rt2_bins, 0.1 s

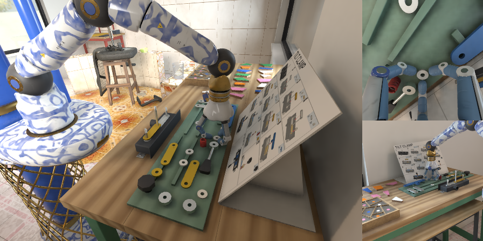R 612 153 858, 0 -1 -100, 98 18 0, 29, tips 0 -22 133, 19 11 132, -20 11 132. Base. Camera 703 -356 1246, -34 79 -52, 93 36 -6

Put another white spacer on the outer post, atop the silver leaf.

0 128 128 128 128 128 128 212 128 130 128 126 127 128 130 127 128 128 128 128
